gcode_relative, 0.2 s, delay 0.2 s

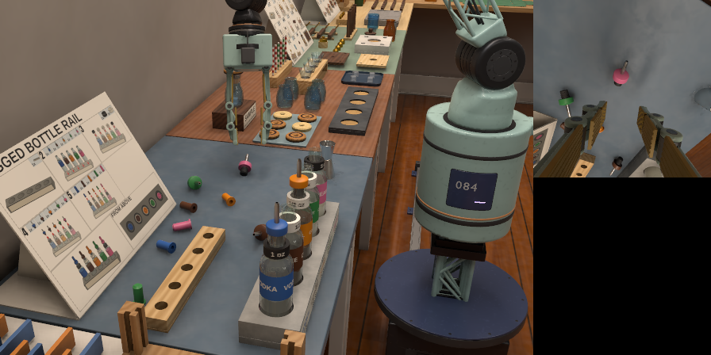R 412 -567 117, 35 12 -93, -32 95 0, 56. Base. Camera 1703 -175 665, -87 -23 -44, -26 97 0

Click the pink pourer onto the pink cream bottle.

G91 G1 X-10.6 Y-5.2 Z-14.7 A-0.1 B-1.4 C-2.9 S55.8
